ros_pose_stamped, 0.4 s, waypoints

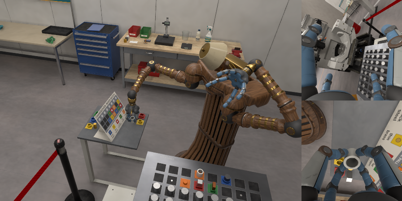R 596 -394 932, 0 0 -100, 31 -95 0, 38, tips 0 -27 179, 28 0 178, 0 30 179, -29 0 178. L 336 337 1656, 95 16 -28, 10 -97 -22, 195, tips 0 110 179, 110 0 179, 0 -110 179, -110 0 179. Base. Camera 1164 1062 2346, -37 -71 -61, -90 44 3
right_pose: {position: {x: 0.5955, y: -0.3938, z: 0.9320}, orientation: {x: -0.987, y: -0.158, z: -0.001, w: 0.001}}
right_gripper: {position: 0.0376}
right_thumb: {thumb_x: 0.0000, thumb_y: -0.0269, thumb_z: 0.1788}
right_index: {index_x: 0.0281, index_y: 0.0001, index_z: 0.1784}
right_middle: {middle_x: -0.0001, middle_y: 0.0304, middle_z: 0.1790}
right_ring: {ring_x: -0.0295, ring_y: 0.0001, ring_z: 0.1781}
left_pose: {position: {x: 0.3362, y: 0.3370, z: 1.6560}, orientation: {x: -0.800, y: 0.026, z: -0.587, w: 0.120}}
left_gripper: {position: 0.1954}
left_thumb: {thumb_x: 0.0000, thumb_y: 0.1098, thumb_z: 0.1788}
left_index: {index_x: 0.1098, index_y: 0.0000, index_z: 0.1788}
left_middle: {middle_x: 0.0000, middle_y: -0.1098, middle_z: 0.1788}
left_ring: {ring_x: -0.1098, ring_y: 0.0000, ring_z: 0.1788}
base: {forward: 0.0000, left: 0.0000, turn_left: 0.000}

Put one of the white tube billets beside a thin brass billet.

right_pose: {position: {x: 0.5740, y: -0.5198, z: 0.8858}, orientation: {x: -0.998, y: -0.061, z: -0.001, w: 0.000}}
right_gripper: {position: 0.0227}
right_thumb: {thumb_x: 0.0000, thumb_y: -0.0051, thumb_z: 0.1664}
right_index: {index_x: -0.0011, index_y: -0.0004, index_z: 0.1612}
right_middle: {middle_x: -0.0002, middle_y: -0.0013, middle_z: 0.1605}
right_ring: {ring_x: -0.0014, ring_y: -0.0004, ring_z: 0.1618}
left_pose: {position: {x: 0.3360, y: 0.3362, z: 1.6562}, orientation: {x: -0.800, y: 0.025, z: -0.587, w: 0.120}}
base: {forward: -0.0001, left: 0.0001, turn_left: 0.000}
